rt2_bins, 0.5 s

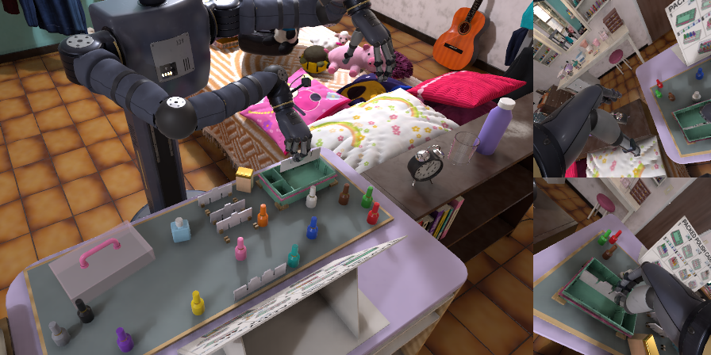R 502 133 104, 5 -7 -100, 99 -11 6, 0, tips 15 39 124, 24 54 125, 6 53 125, -10 42 56, -22 42 51. L 553 302 339, 0 0 -100, -100 0 0, 96, tips 15 12 123, 21 -106 124, 4 -106 125, -13 -107 122, -28 -104 102. Base. Camera 1075 -532 831, -53 51 -68, 67 74 3

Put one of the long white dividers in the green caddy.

0 128 129 125 124 130 128 254 128 128 128 128 128 128 128 128 128 128 128 128 128 128 128 128 128 128 128 128 128 0 128 128 128 128 128 128 128 128 128 128 128 128 128 128 128 128 128 128
